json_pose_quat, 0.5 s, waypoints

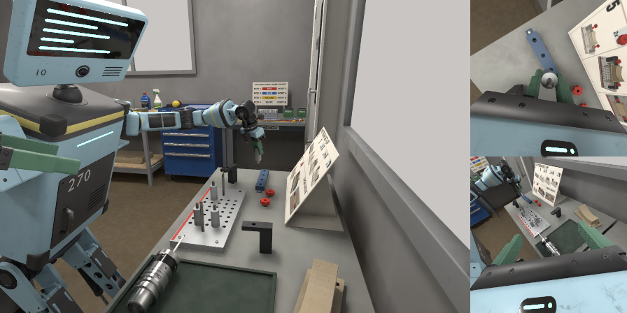R 333 -352 390, 56 71 -43, 79 -62 1, 110. L 614 450 156, 26 23 -94, 67 -75 0, 27. Base. Camera 641 -687 508, -11 94 -32, 99 11 -2
{"right": {"position": [0.333, -0.352, 0.390], "rotation": [0.231, -0.760, -0.373, -0.480], "gripper": 0.110}, "left": {"position": [0.614, 0.450, 0.156], "rotation": [0.061, -0.920, -0.351, -0.166], "gripper": 0.027}, "base": [0.000, 0.000, 0.000]}

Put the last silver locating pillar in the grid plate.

{"left": {"position": [0.553, 0.277, 0.242], "rotation": [0.060, -0.920, -0.351, -0.163], "gripper": 0.001}}
